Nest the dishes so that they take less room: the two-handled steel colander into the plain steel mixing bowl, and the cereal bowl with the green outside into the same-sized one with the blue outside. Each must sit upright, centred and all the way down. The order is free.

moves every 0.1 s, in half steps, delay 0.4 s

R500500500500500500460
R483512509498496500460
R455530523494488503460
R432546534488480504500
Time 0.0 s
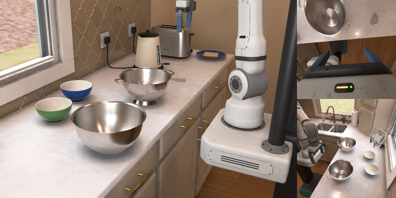C522 R546580651500600501543499590110e590510571

R421554540485476506460
R419556538485472506460
R421556538484470504467
R423558537482470505500
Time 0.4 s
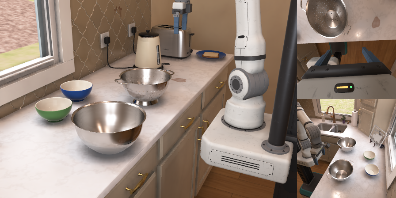C522 R540584654499600498538502593096e587510575

R422562535480468505500
R426564533482468503500
R426566531482470501500
R429568528484472500500
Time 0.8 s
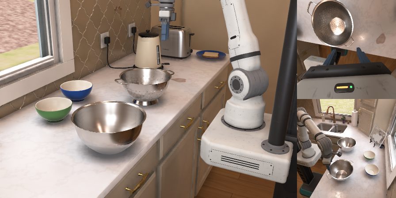C522 R524596662498599485518515597060e575517593

R437572525486476500500
R448570516490480499500
R460568506492486499500
R478550499496492501500
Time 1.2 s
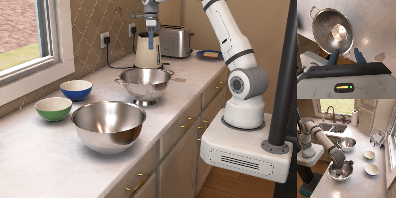C522 R508609669502596472496529596049e560531610

R492528497
R500508498
hold
hold
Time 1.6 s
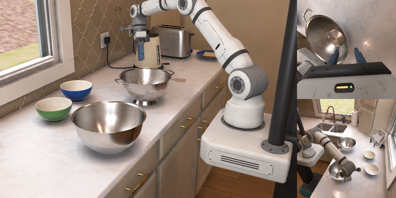C522 R497624672507593465484536592049e549547621

hold
hold
hold
R502524488500498500500
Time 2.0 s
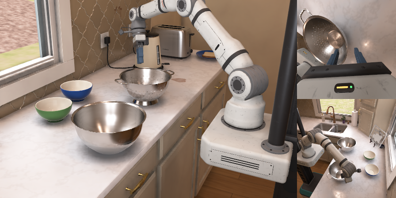C522 R497626672507593465483536592049e548549622

R505546477500496500500
R506554473
R505548479500498500500
R504534487
R501518494
R501506496
